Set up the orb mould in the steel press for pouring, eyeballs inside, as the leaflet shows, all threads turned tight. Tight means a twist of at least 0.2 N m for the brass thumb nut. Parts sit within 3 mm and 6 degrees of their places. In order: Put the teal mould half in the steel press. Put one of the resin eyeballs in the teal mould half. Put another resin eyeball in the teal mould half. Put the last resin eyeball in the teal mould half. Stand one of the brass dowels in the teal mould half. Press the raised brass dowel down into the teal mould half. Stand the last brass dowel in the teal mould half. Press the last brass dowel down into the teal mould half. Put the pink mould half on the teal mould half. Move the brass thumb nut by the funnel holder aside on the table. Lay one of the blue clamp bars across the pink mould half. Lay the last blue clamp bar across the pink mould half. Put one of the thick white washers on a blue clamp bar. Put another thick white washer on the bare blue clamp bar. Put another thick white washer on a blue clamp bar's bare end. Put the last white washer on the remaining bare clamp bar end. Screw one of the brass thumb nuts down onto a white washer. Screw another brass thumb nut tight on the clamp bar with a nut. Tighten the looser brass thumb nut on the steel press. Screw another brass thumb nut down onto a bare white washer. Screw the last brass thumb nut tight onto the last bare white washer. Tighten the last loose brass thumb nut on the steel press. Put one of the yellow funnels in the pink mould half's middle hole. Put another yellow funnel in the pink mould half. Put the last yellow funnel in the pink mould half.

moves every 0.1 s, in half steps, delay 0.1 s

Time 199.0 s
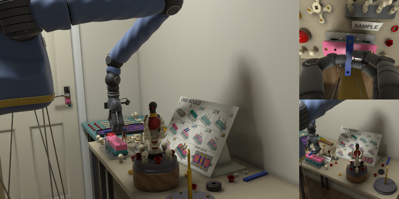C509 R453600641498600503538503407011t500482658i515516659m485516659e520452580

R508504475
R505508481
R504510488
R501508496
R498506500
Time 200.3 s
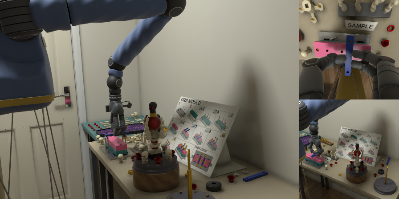C509 R456603636498600503538503407011t500482658i515516659m485516659e522454575

R498502502
R498504502
R498504500
R498504500
R498504502
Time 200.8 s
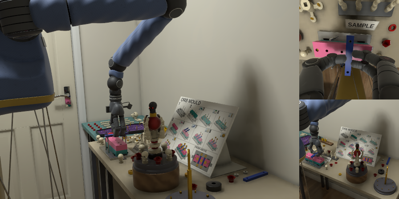C509 R455604636497600503538504407011t500482658i515516659m485516659e522455574

R498504502
hold
hold
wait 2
R496504499
R496508499
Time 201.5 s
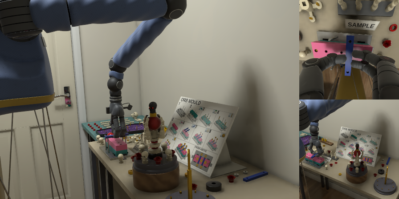C509 R456605636497600503538504407011t500482658i515516659m485516659e522456575

R498512502
R500514502e500510502
R498516502
R496514501
R498510502
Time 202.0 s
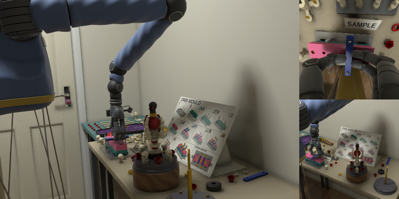C509 R456609636497600503538503407011t500482658i515516659m485516659e522459576

R498506500
R498502500t500518490i500483491
hold
hold
Rt500514492i500487493m500487492
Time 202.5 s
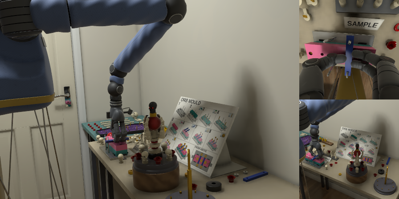C509 R456611636497600503538504407011t500482658i515516659m485515659e522461576

Rt500505498i500495498m500495498
Rt500499500i500501500m500501500
Rt500498500i500502500m500502500
Rt500497499i500504500m500504500
Rt500497499i500504500m500504500
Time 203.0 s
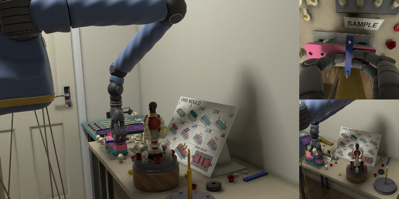C509 R456611636497600503538504407016t500479659i515517660m485517660e522460576

Rt500494500i500507500m500507500
Rt500496500
hold
hold
hold
hold
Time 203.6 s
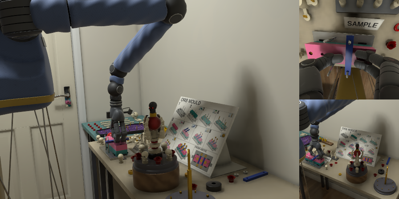C509 R456611636497600503538504407028t500474658i515525660m485524660e522460576

R498486502
R498472502t500502500
R498458500t500505499i500498499m500498499
R500452498t500502500i500498500m500498500
R519464485t500504499i500497499m500497499
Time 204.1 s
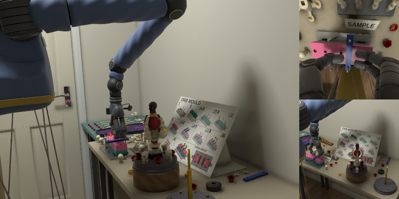C509 R456604636497600503538504407025t500477657i515524659m485524660e522457575

R537484467t500507497i500494498m500494498e512478445
R560498449t500511495i500492496m500492496e519484418
R574502437t500497502i500501501m500501501e522488396
R582502430e520488386
R582498428500504500500e514486385
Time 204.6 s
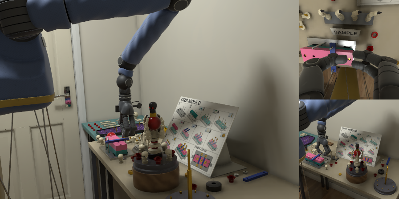C509 R472602621497600503538504407018t500480657i515520659m485520659e527449552

R580492427500518498500e508486382
R580488427498534498500e504486381
R578486425498548500500e498490380
R580482425498558500500e492488381
R578480425498562500500e487490385
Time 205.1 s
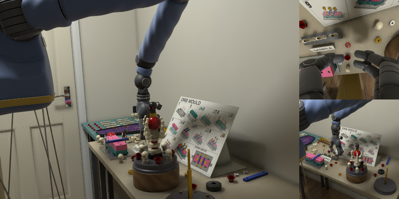C509 R492600603498600504510504401024t500476659i515522660m485522660e527446527

R576478425498562500500e483490388
R578476425498562498500
R576478425496562497500
R576476427496562499500
R578476427498564500500e470526390
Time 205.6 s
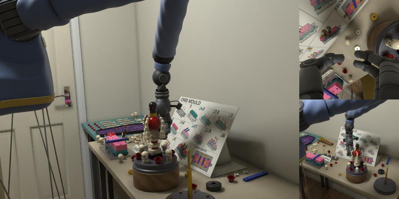C509 R516594581500600503449503414024t500476659i515522660m485522660e521443492

R578476425498562500500e465564375
R579478421498562500500e461578383
R581480423498564500500e464552407
R580482427498562500500e469520437
R580484429496562499500e476506456
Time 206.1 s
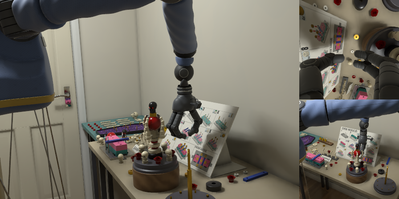C509 R537589560500600502410501456024t500476659i515522660m485522660e512455465

R582486430496562499500e479506462
R586488430498564500500e483506469
R586496430498562498500
R587502436498560498500
R586510442498560500500
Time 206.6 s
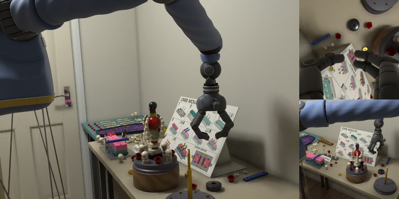C509 R558587543501600501400501507024t500476659i515522660m485522660e508456458

R584522452498558500500
R578532465498554498500e516524525
R577546475498554498500e523534536
R575556487498556498500e529542549
R570564505498556498500e535550562
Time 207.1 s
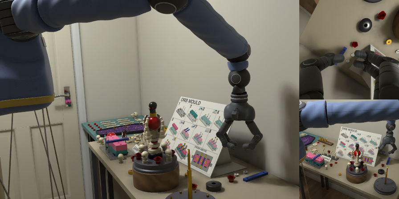C509 R580596532500600500418500557024t500476659i515522660m485522660e510462462

R561566522500554498500
R545558535500546498500
R528546541500536498500
R515530535500522498500
R505518521498512498500
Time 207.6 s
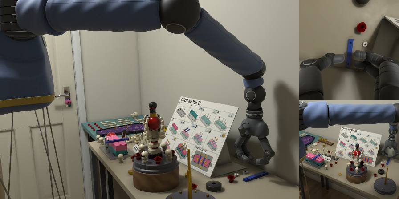C509 R594611539499600500448499585024t500476659i515522660m485522660e518474477

R500506510
hold
hold
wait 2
R498496502
hold
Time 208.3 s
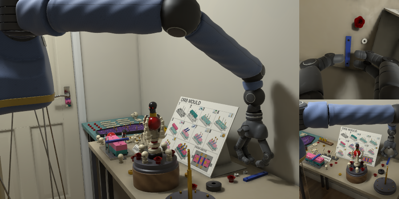C509 R595613541500600500451500587024t500476659i515522660m485522660e519477480

hold
hold
hold
R498494502
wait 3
R500504500
R504512499
R504528499
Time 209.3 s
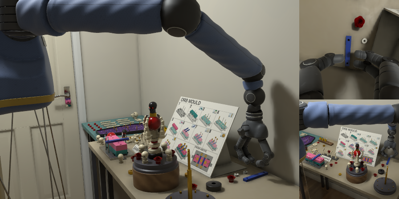C509 R595614541500600500451500587024t500476659i515522660m485522660e519477480

R504540501500498500500
R502540500
R498534500
R496520501500500498500
R496510501e502510510
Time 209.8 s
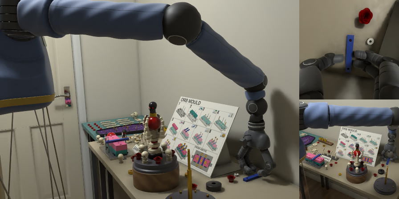C509 R596624540499600500450500586024t500476659i515522660m485522660e520483484

R498504498e501506508
R501500494e504508511
R503498492
R503498494
R501500496
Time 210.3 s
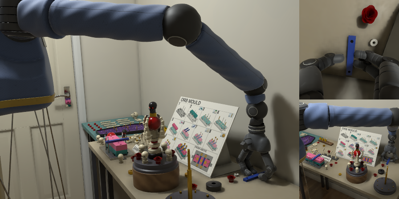C509 R597626539500600500450500586024t500476659i515522660m485522660e520483485

R498502500
hold
hold
hold
Rt500505500i500496500m500495500
hold
